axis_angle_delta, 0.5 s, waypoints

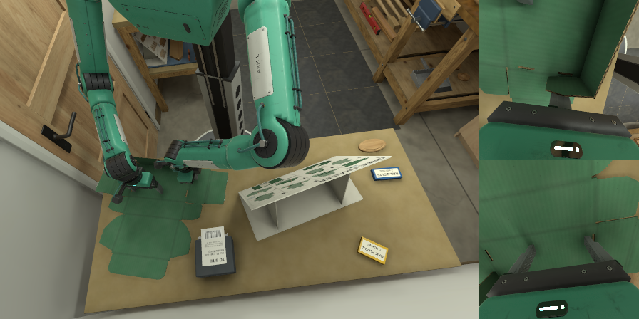R 497 -63 15, 0 0 -100, 23 -97 0, 100. L 392 96 23, -6 -1 -100, -97 -21 6, 0. Base. Camera 668 437 876, -42 -20 -89, -33 94 -6

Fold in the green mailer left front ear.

right position: -0.2 -0.2 -1.1; rotation: -0.19 0.42 0.89 0.7; gripper: 10.0
left position: 0.8 -5.4 0.0; rotation: -0.23 0.97 -0.01 12.7; gripper: 0.1
base: 0.0 0.0 0.0
